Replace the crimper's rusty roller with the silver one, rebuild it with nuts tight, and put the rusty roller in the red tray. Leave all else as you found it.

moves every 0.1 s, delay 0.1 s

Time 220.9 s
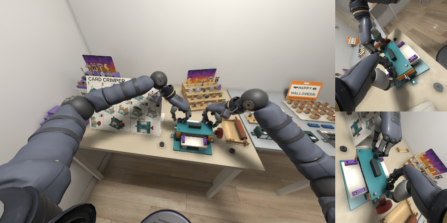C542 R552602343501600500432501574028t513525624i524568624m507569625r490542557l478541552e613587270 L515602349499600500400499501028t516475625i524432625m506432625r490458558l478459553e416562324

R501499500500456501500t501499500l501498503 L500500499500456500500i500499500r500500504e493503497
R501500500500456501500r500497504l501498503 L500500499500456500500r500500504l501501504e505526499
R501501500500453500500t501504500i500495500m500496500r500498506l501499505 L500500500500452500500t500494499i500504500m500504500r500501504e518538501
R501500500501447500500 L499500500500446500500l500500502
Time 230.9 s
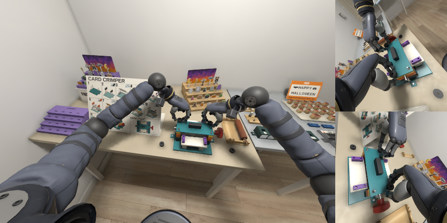C542 R552602343501600499419501559027t515525624i523566624m507568624r490540561l478539555e611587273 L515602349499600500402499481025t514473624i524432625m507434623r490460559l478461553e425589320

R501499500500443500500t500504501i500498501m500497501r500501505l500500504 L500500499500443500500t501497501i500503501m500502502r500500507l500500506
R501500500501441500500l500500503 L500500500500442500500
R501500500500452501500t500505500i500496500m500496500e475481527 L499500500500452500500t501496500i500504500l500500504
R500499500500476501500t500505498r499500500 L500499500501475500500t501494499i500503499m500503499
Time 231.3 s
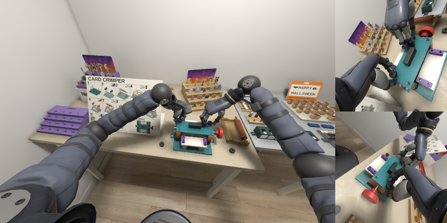C542 R552602343500600500403500477023t515527625i523565625m507566625r490540566l479539559e600579285 L515602348500600500449500414022t515472625i524435626m507436625r490460566l478461559e432591320

R500499500500505499500t501514496i499495499m499495498r500500497l500500498e506496497 L500500500500504501500t501487496i499506498m499506497r500499498l501500498
R499500500500534499500t501521493i499491497m499492496l501500497 L501500500499534501500t503479493i499509497m499509496r500500497
R499500499500552500500r500500497 L501500500500552500500t503477492i499510497m499508497l501500497
R498500500501557500500t501521493i499492498m500491497r500500497l501501497 L501500500500557499500t503477492i499511497m500508497r500500497
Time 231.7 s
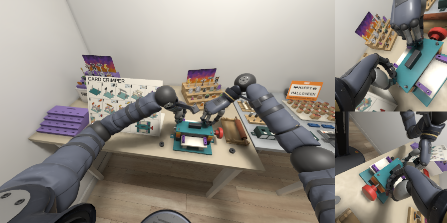C542 R552602343501600499400501499017t516530624i523562624m506563624r490540563l479539557e608582278 L515602348499600500432499427016t515469624i524437625m506439624r490460564l479461557e426590319

R498500500501556500500t502524491i499491497m500489496r500500497 L501499500500556500500t503478492m500507497r500500497l500500498
R498500500501556500500t503525491r500500497l500500498e506521481 L501499500500556500500t503480493i498510497m500506497r500500497l500500498
R499500501500556500500t502516495i499495498m499493497r500500499l500500499e494525491 L501500500500557499500t502487496i499506498m500504498r500500499
R499500501500557500500t501504499i499499500m500498499r500500501l500500501 L501500500499557499500t500497500i500501500m500501500r500500501l500500501
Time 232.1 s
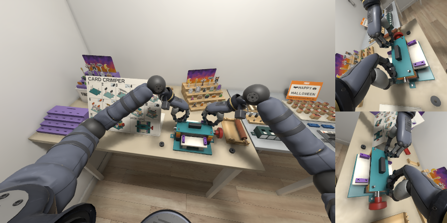C542 R552602343501600500434501575017t515530624i524560624m507563624r490540560l479540554e612589270 L515602349499600500400499503016t515469624i524437625m506439624r491460561l479461555e428586322

R499499501501552500500t500499500i500502500m500501500 L501499499500551500500t499501500i500499500m500499500
R499499501501531500500t500497500i500503500m500502500 L501499499500531500500t499502500i500498500m500498500
R499500500500505500500t501497500i500504500m500503500 L500500499500505500500t499503500i500497500m500496500
R500500499499476499500t501497500m500503500 L499501500500475500500t500503499i500496500m500495500
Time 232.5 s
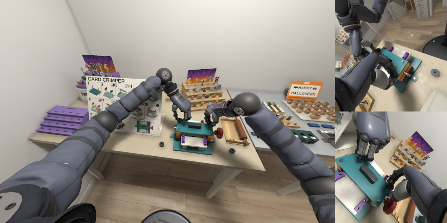C542 R551602343499600500486500599022t514527624i523563624m506565625r490540561l479540556e609591271 L515602349500600500418500558021t515472624i524435625m506437624r491460562l479461556e437582325

R501500499499454499500i500502500 L498501500501453500500
R501500499500445500500i500503500m500502500r500500502l500500502 L498499500501445500500m500498500r500500501l500500501
R501500500501443501500t500499500i500503500l500499502 L499499500500444500500t500501501i500499500m500498501r500500502l500500502e476511489
R502500500500443501500i500503500r500500502l500499503 L499500499500444500500m500498501
